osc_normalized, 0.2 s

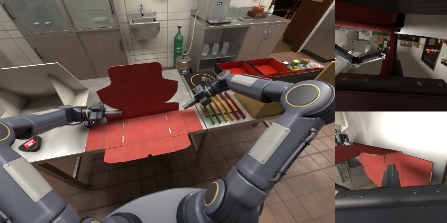R 493 -222 55, 5 78 -62, 1 -63 -78, 0. L 529 108 58, -2 -98 -17, 100 -2 -3, 2. Base. Camera 49 -19 548, 65 -16 -74, -23 -97 0

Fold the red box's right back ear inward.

[0.231, 0.032, -0.045, 0.086, 0.150, 0.066, 0.99, 0.000, 0.000, 0.000, 0.000, 0.000, 0.000, 1.00, 0.000, 0.000, 0.000]
